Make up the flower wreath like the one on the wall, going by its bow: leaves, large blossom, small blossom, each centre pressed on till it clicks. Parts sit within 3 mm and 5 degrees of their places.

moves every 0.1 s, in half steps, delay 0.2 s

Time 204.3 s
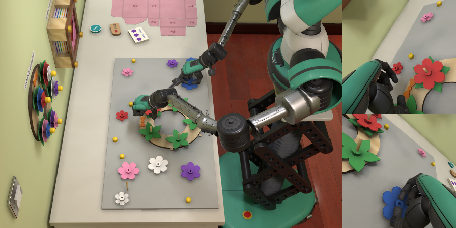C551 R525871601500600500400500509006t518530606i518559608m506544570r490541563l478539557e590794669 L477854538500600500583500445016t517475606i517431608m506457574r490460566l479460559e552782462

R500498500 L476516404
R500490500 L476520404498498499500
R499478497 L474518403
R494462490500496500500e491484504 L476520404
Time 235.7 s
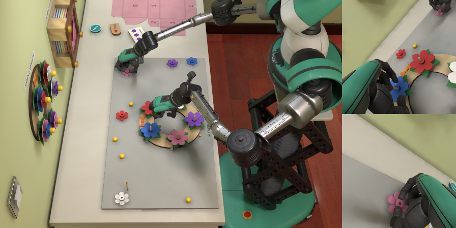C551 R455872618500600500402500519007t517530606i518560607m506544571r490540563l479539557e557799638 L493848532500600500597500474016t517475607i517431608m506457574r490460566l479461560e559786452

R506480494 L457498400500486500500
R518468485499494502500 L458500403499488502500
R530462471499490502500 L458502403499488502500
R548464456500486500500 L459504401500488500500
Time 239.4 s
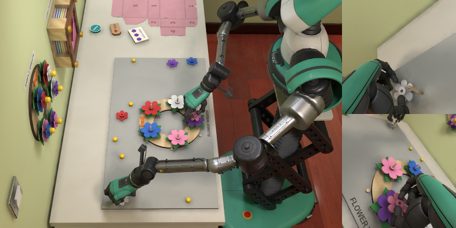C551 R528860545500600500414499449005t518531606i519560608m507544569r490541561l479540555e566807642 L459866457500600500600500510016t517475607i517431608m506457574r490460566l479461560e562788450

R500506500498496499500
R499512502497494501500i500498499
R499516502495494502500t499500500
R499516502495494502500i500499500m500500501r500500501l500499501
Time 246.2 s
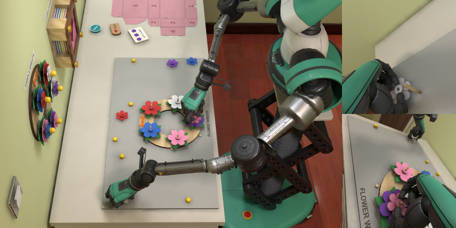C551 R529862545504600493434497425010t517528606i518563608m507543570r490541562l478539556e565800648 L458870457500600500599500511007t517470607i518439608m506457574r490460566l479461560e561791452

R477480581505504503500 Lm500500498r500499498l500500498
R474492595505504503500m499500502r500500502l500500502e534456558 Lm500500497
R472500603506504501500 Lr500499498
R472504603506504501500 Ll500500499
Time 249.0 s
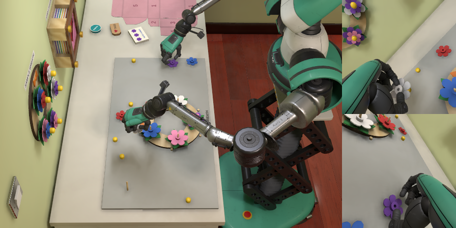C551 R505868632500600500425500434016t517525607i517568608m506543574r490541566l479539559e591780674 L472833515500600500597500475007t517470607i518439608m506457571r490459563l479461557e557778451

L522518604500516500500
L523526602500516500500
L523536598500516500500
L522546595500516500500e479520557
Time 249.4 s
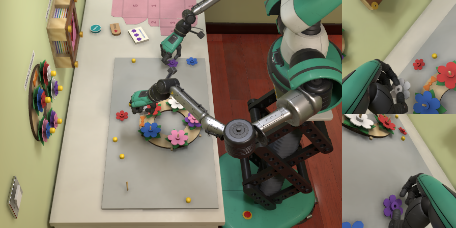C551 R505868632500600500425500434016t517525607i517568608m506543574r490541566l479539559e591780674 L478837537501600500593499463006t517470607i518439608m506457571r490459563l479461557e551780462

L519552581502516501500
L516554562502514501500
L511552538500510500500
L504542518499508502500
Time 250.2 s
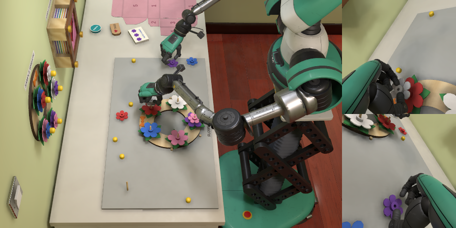C551 R505868632500600500425500434016t517525607i517568608m506543574r490541566l479539559e591780674 L483855560500600499586499448006t517469606i518439608m506457571r490459563l479461557e548789477

L498502499500504500500t500498499i500503498m500500499
L497506498500506500500i501504498r500500499l500500499
L498508499m500500498r500500498
L500508500l500499498
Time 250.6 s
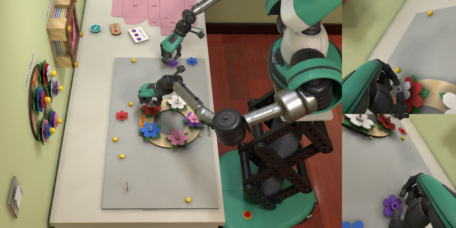C551 R505868632500600500425500434016t517525607i517568608m506543574r490541566l479539559e591780674 L483856560500600499584500446005t517469606i518440607m506457570r490459563l478461557e548789477

L500510500
L500510500i500503499
hold
hold
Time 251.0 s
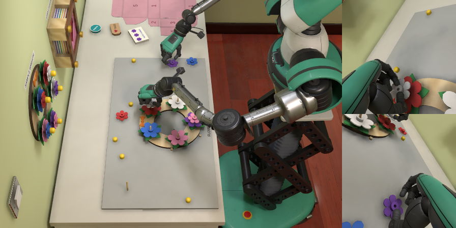C551 R506868632500600500425500434016t517525607i517568608m506543574r490541566l479539559e591780674 L483857560500600499584500446005t518469606i518440607m506457569r490459561l478460555e548790477

hold
L500500500
L500502500500502500500
L500510500501506498500
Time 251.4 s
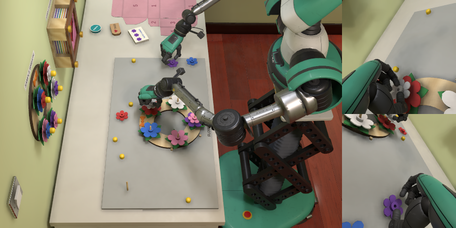C551 R505868632500600500425500434016t517525607i517568608m506543574r490541566l479539559e591780674 L483858560500600499584500446005t518469606i518441607m506457569r490459561l478460555e548790477

L500520500501508498500t500500499
L498520499500506500500t500501500i500501500m500500501l501501501
L497514501500504500500r500500501
Lm500500502
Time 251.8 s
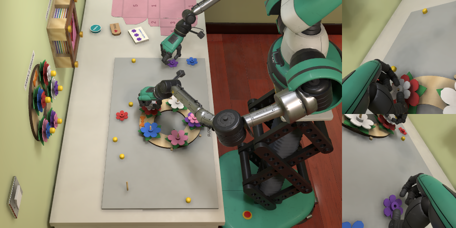C551 R505868632500600500425500434016t517525607i517568608m506543574r490541566l479539559e591780674 L483861560501600500582499442006t518469606i518441607m506457569r490459561l478460555e549791478

L498502499500502500500r500500502l500500501
Ll500500501
hold
Lm500500501l500500501
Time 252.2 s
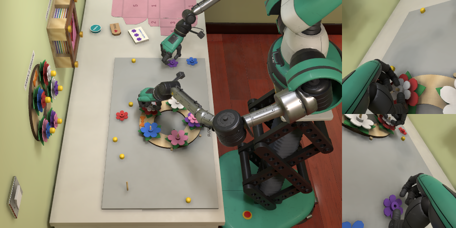C551 R506868632500600500425500434016t517525607i517568608m506543574r490541566l479539559e591780674 L483862560501600500581500441006t518470607i518441608m506457571r490459563l479461557e549791478

hold
L498498499500502500500
L498496499500504500500r500500501
L498498499500504500500
L500498500500504500500e498492499
L500502500500504500500e497494501
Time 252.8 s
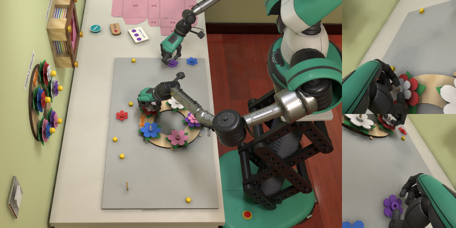C551 R505868632500600500425500434016t517525607i517568608m506543574r490541566l479539559e591780674 L483861560500600500580500440006t518470607i518441608m506457571r490459564l478460557e549791478

L497504501
hold
hold
hold
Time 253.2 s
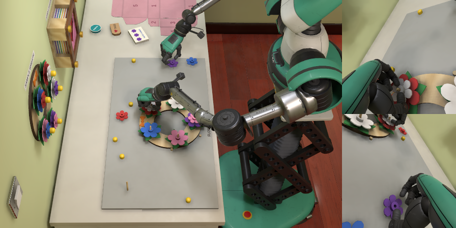C551 R506868632500600500425500434016t517525607i517568608m506543574r490541566l479539559e591780674 L482861560500600500578500438006t518470606i518441608m506457571r490459564l478460558e548790478

L499498502500512500500t499498499
L499492502500522500500t499497499i500502499m500499499r500500499l501500499
L499492502500518500500m500499498r500500497l501500498
Lt500497499
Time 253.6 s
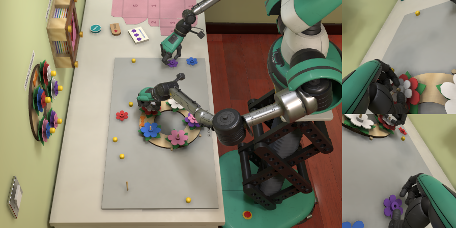C551 R505868632500600500425500434016t517525607i517568608m506543574r490541566l479539559e591780674 L482861560500600500573500432006t518470607i518441608m506457571r490459564l479460557e548790478

Lm500500498r500500497l500499498
Lm500500498
L500500500
L500504500503502499500t500499498
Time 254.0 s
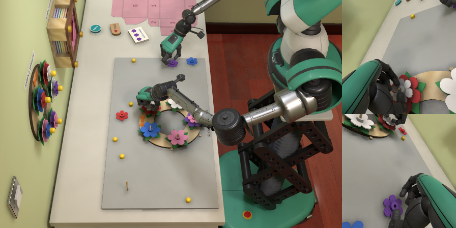C551 R505868632500600500425500434016t517525607i517568608m506543574r490541566l479539559e591780674 L482860560500600500571500430005t518469607i518441608m507456569r490459561l479460555e548790478

L500506500504504497500i500502499m500500501r499500501
L498506499502504497500t500500499i500501499l500501501
L497506501501504498500m500500502r500500502
Lm500500502l500501502
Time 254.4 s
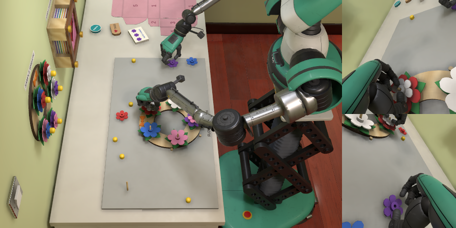C551 R506868632500600500425500434016t517525607i517568608m506543574r490541566l479539559e591780674 L482861560501600501569500428006t518469606i518441608m507456568r490459561l479460555e548790478

Li500501500
Lt499500500m500500502r500500501
hold
R500502500t500503500i500497500
R502514501t500505500i501495500 Lt500499500i500499500m500500499
R503526502498500499500i501495500 L500506500t501500500
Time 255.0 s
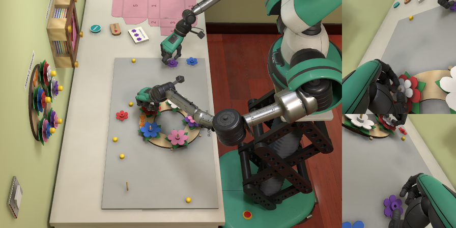C551 R506868632500600500425500434016t517525607i517568608m506543574r490541566l479539559e591780674 L482861560501600502569500427006t518470606i518441607m507456571r490459563l478461557e548790478

R503522504i501495500 Lt500501500i500498500r500500499
R501512503t500502500i500495500 L500502500t500503500i500498500
Ri500495500 L501484498t499504500i499497500
R500502500i500495500 L504466489500498500500t499507502i499493500m500500501r500500501
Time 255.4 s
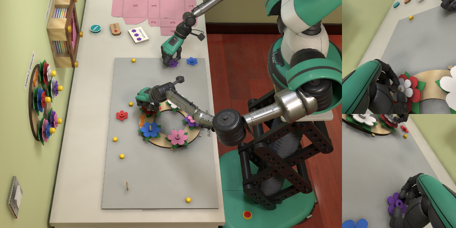C551 R506872633500600500425500434008t517530607i518563608m506543574r490541566l479539559e591781673 L482861560502600502569500427007t518470606i518440607m507456570r490459563l478461557e548790478

Rt500499499i500499499 L514466462499494502500t499504500i499493500m500500502r500500502l500500501
Rm500500499r500500499l500500499 L524474436499490502500t499501500m500500503l500500502e518478432
Rt500500499m500500498r500500498 L530486414498486499500r500500502e530480418
Rt500501500i500499500l501500498 L534492407498486499500m500500502r500500502e540486417
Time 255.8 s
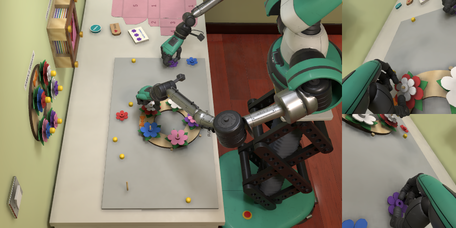C551 R506872633500600499425499434007t517530606i518560608m506543574r490541566l479539559e591781673 L484856555501600501571500429017t517476607i517433608m507456571r490459563l478461557e550787468

Rr500500498 L537498401498486499500l501500501e549490417
Rm500500499 L537500401499484502500e553490422
Ri500498500 L537506401500484500500e557490427
Re496494500 L537508401499486497500e559490435
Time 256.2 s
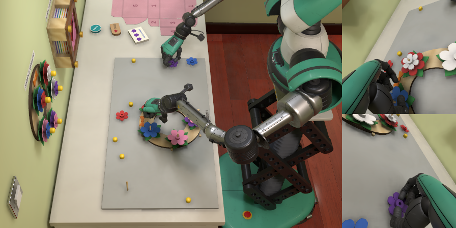C551 R506872633500600499425500434007t517530606i518560608m506543572r490541563l479539557e591781673 L491854534500600500578500437016t517475606i517432608m507456574r490459566l479461559e560784450

L534508402499486497500e564488439
R500500500 L534508402500484500500e565484445
R502492497 L537510401500484500500
R502482492 L537512401498486499500
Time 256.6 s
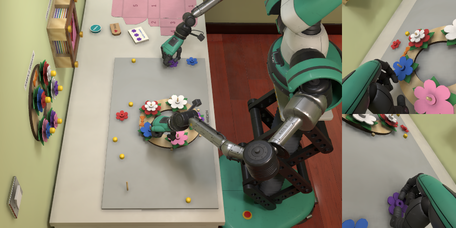C551 R506872633500600499425500434006t517530606i518559608m506543571r490541563l479539557e590780673 L498856513500600501585500447016t517475606i517432608m507456574r490459566l479461559e574782437

R501472478500502500500 L536512403498486499500
R502466460500504500500 L536514403500484500500
R506462439501506498500 L534514402500484500500
R508462424501508498500 L535514400499486497500
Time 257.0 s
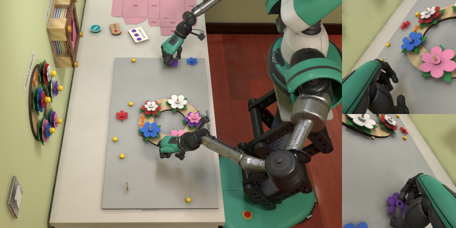C551 R506868629500600499424500435006t517530606i518559608m506543571r490541563l479539557e591779674 L506858492500600500590500457016t517475606i517432608m507456574r490459566l479461559e588778428

R508464415500508500500 L537514401501486498500
R509466411500508500500 L536516403500484500500
R509470406500508500500 L532516415498486499500
R509472406500508500500 L526516430498490499500
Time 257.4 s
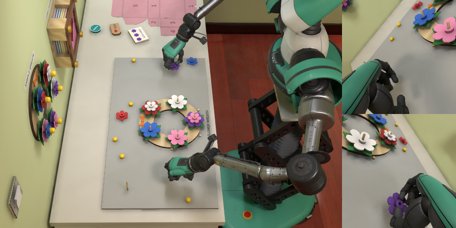C551 R508860613500600500421500439006t517530606i518559608m506543571r490541563l479539557e588779673 L513861471500600501595500467016t517475606i517432608m507456574r490459566l479461559e602773423

R509476406500508500500 L519514446500492500500
R508480404500510500500 L513512464500494500500
R509484402500510500500e449524464 L505506482500496500500
R509488406500508500500 L501502494
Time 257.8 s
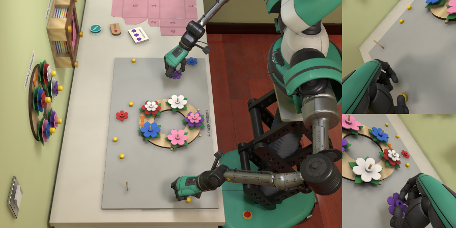C551 R509854592500600500418500443006t517530606i518559608m506543571r490541563l479539557e580783668 L518865457500600500597500475016t517475606i517432608m507456574r490459566l479461559e607771422

R508498415500506500500
R507508430497506501500
R504516452499506502500
R503520474500504500500
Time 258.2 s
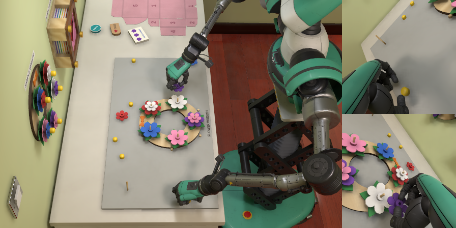C551 R511853573500600500415500448006t517530606i518559608m506543571r490541563l479539557e570789659 L518865455500600500597500476016t517475606i517432608m507456574r490459566l479461559e607771422

R501516489
R501506498
hold
hold
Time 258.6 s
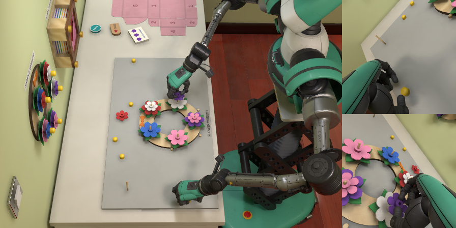C551 R511856568500600500413500450006t517530606i518559608m506543571r490541563l479539557e568792656 L518865455500600500597500476016t517475606i517432608m507456574r490459566l479461559e607771422

R499502502500508500500t500502499i500497498m500501499
R498504503500516500500t500503499m500501498r500500499l500501499
R499506502i501497498r500500498l500501498
R500506500500504500500m500500498
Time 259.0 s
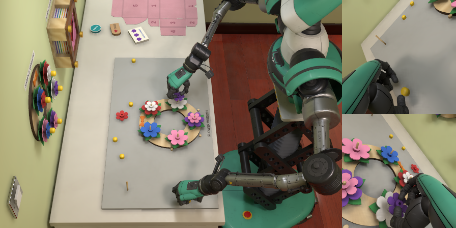C551 R511857568500600500411500455006t517531606i518559607m506544570r490541563l479539557e568793656 L518865455500600500597500476016t517475606i517432608m507456574r490459566l479461559e607771422

R499508502r500501498l500500498
R499508502
R500508500
R501510498
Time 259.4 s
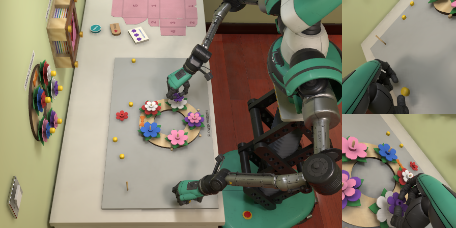C551 R511858568500600500410500456005t517532606i519559607m506544568r490541560l479540555e568794655 L518865455500600500597500476016t517475606i517432608m507456574r490459566l479461559e607771422

R500508500
hold
hold
hold
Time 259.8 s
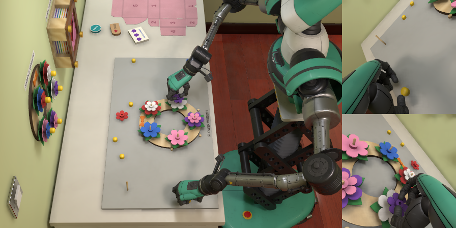C551 R511860568500600500410500456005t517532606i519559607m506544568r490542560l479540554e569795655 L518865455500600500597500476016t517475606i517432608m507456574r490459566l479461559e607771422

R500510500499502502500t500500499i500498499
R498520499496504503500i500498500l500500501
R498520499496506503500m500500501r500499501
R497512498t501500500i500499500l500500502
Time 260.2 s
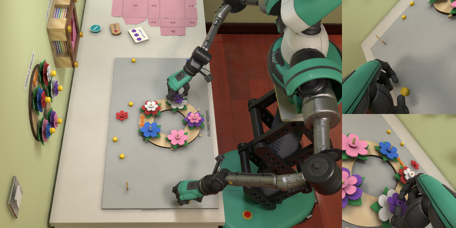C551 R511862568499600499409499458005t517531606i519559607m506544568r490542560l479540554e569796655 L518865455500600500597500476016t517475606i517432608m507456574r490459566l479461559e607771422

R497506496m500500502r500499502
Rm500500502
Rm500500502
Rr499500501l501500501
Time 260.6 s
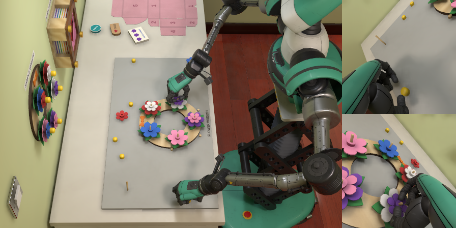C551 R511864568498600498409498459006t518531607i519558607m506544570r491541562l478540556e570797655 L518865456500600500597500476016t517475606i517432608m507456574r490459566l479461559e607771422

Rt500501499m500500501
R499500497500498500500m500500501r500500501
R501498498500494500500r500500501
R501496498500492500500m500500501
R499498497500494500500
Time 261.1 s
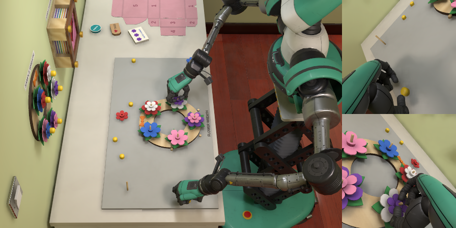C551 R511864568498600498409498458006t518530607i519558607m506543571r490540563l479540557e570797655 L518865456500600500597500476016t517475606i517432608m507456574r490459566l479461559e607771422

hold
R498502499
hold
R498502499l500499501
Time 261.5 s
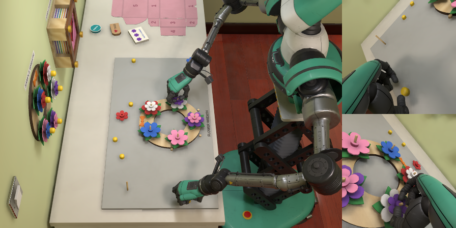C551 R511863568498600498411497455006t518530607i519558607m506543572r490540564l479540557e570796655 L518865455500600500597500476016t517475606i517432608m507456574r490459566l479461559e607771422

hold
hold
R500496500500486500500t500502499i500499500l500500499e494484506
R501490498500476500500t500503499i500498500m500500498r500500498l500501498
R500492500500482500500i500498499m500500497
